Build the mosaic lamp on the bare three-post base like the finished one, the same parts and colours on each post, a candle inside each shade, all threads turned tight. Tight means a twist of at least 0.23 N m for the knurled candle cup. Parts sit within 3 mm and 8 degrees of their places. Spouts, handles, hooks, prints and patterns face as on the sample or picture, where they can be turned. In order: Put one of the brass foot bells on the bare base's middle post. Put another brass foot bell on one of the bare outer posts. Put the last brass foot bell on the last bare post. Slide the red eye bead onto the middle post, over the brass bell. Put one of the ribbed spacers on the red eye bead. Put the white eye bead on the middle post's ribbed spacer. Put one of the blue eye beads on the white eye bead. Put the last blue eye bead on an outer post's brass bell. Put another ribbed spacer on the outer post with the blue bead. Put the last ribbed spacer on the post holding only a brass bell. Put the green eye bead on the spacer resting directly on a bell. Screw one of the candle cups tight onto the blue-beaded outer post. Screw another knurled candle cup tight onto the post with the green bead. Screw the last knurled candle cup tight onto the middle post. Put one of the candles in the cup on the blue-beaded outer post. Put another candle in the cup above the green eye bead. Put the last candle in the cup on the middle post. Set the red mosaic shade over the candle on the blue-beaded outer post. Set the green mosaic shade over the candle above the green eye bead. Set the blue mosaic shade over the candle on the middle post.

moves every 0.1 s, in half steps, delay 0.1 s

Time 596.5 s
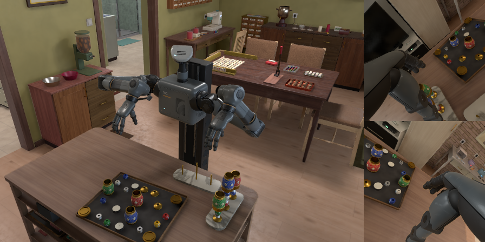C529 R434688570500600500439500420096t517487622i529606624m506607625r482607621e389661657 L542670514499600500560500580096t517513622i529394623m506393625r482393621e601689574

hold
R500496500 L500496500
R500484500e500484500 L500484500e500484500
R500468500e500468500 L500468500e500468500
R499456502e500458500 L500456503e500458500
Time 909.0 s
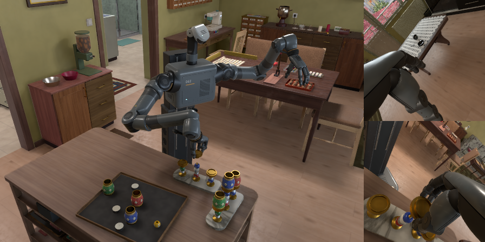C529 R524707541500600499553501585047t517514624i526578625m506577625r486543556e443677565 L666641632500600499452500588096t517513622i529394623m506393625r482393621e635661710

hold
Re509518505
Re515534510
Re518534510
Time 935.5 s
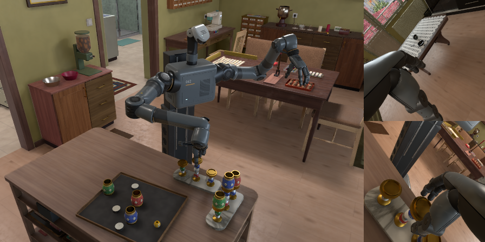C529 R525717541501600500509500600060t517508624i527584625m506585625r487540562e448652555 L666641632500600499452500588096t517513622i529394623m506393625r482393621e635661710

R500500500499426502500t500501500
R500500500500428500500e543502488
R500500500500434500500e540484489
R500500500499444502500e530472491
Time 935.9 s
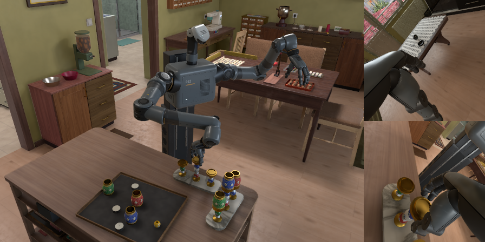C529 R525717541501600500456500590059t517509624i527584625m506584625r487540566e459653552 L666641632500600499452500588096t517513622i529394623m506393625r482393621e636661710

R500500500499468502500
hold
R499500502
hold
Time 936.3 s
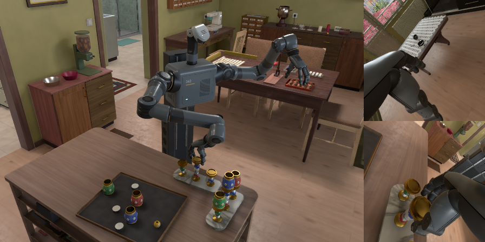C529 R525717541500600500439500579059t517509624i527584625m506584625r487540566e463650551 L666641632500600499452500588096t517513622i529394623m506393625r482393621e635661710

Rt500503500i500498500m500497500
R500500500500504500500t500505500i500496500m500495500
R500500500500510500500m500495500
R500500500500518500500t500499500i500496500m500495500
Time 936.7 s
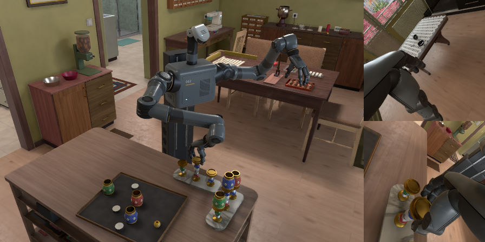C529 R525717541500600500442500581053t517512624i527581625m506580625r487540566e462650551 L666641632500600499452500588096t517513622i529394623m506393625r482393621e635661710

R499502502500530500500t500499500i500495500m500495500e487496503
R499500502500552500500i500495500m500495500
R498500499500570500500i499494500m500501500
R500500500501584498500t501505500i500498499m500498499e447490514
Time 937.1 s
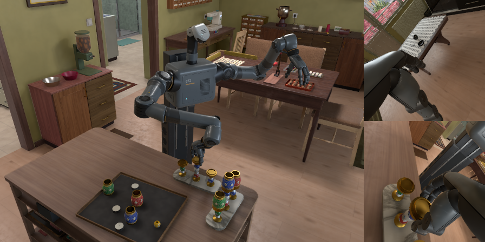C529 R525717541500600499475500597050t516510624i526577625m506577625r487540566e457649552 L666641632500600499452500588096t517513622i529394623m506393625r482393621e635661710

R501500498501592498500t501513499i500495499m500494498r500500498
R501498498500596500500t501520497i499492498m500490497r500500497
R500498500500594500500t501520497i499490498e432476530 Le501500498
R500498500501580498500t502521497i499488498m500488497r500500497
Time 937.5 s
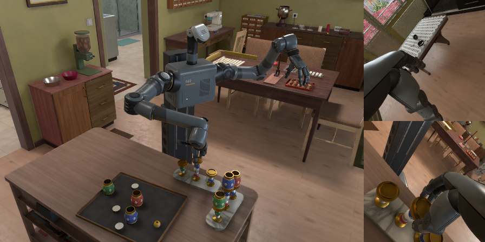C529 R525717541499600500543501590047t516513623i526577624m506577624r487540564e444646557 L665641632500600499452500588096t517513622i529394623m506393625r482393621e635661710

R500498500500560497500t502520497r500500497
R500498500498532499500
R500498500500512500500r500500497
hold
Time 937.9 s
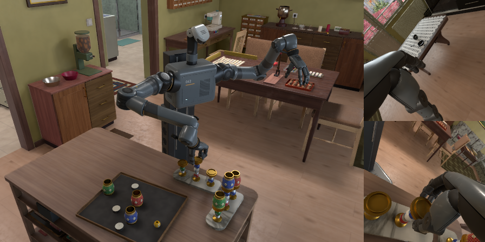C529 R525717541500600499567501574047t516513623i526576624m506576624r487540561e438643560 L665641632500600499452500588096t517513622i529394623m506393625r482393621e636661710

hold
R498498499498496499500t502516498i499492499m500492498r500500499
R497496500498492499500t501505500i500497500m500497500
R497496500498486499500t500499500i500501500m500501500r500500501
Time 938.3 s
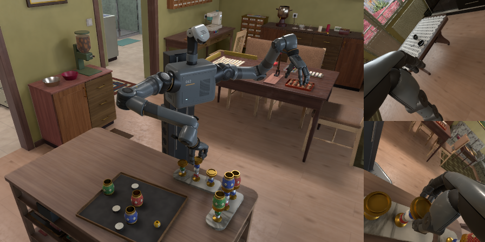C529 R525717541500600499566500575047t516513623i526577625m506577624r487540559e438643560 L666641632500600499452500588096t517513622i529394623m506393625r482393621e636661710

R500498500500476500500t499499500
R500498500500454500500t499498500i500501500m500501500
R499498502500430500500t500498500i500502500m500502500e553512473
R500500500500418500500t500495500i501505500m500506500r500500501
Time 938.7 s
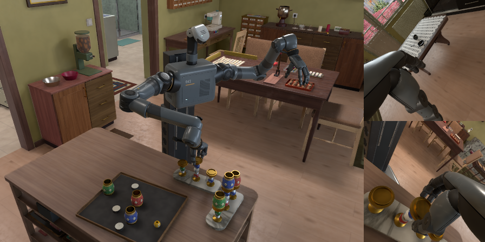C529 R525717541501600499543500590052t516511624i526579625m506579625r487540560e442645558 L665641632500600499452500588096t517513622i529394623m506393625r482393621e636661710

R501500498499416502500t500497500i501505500m500506500r500500504
R500500500499416502500t501499500m500504500r500500505
R499500502499416502500t501501500r500500505e555508483
R499500502499418502500
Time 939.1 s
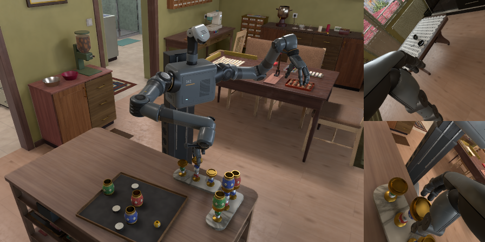C529 R525717541501600500474501597060t517508624i527584625m506584625r487540565e457649552 L666641632500600499452500588096t517513622i529394623m506393625r482393621e636661710

R500500500499420502500t500501500
R502500501499430502500t500501500r500500501e535486492
R500502500499444502500e530468491
R500500500500468500500
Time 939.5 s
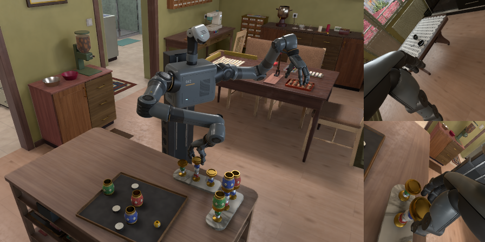C529 R525717541501600500432501573059t517509624i527584625m506584625r487540566e463648551 L666641632500600499452500588096t517513622i529394623m506393625r482393621e636661710

R499500502500488500500
hold
hold
R500500500500502500500
